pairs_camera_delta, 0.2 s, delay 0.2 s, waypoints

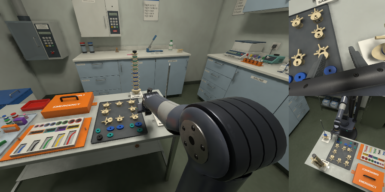R 1 91 695, -14 33 93, 97 -13 19, 60. Base. Head -12 32. Camera 540, 0 -85 -53

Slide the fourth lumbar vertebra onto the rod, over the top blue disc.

position x=-50 y=-26 z=+78 rotation rx=-0.1 ry=+0.5 rz=+0.8 | base forward=+0 left=+0 turn_left=+0.0
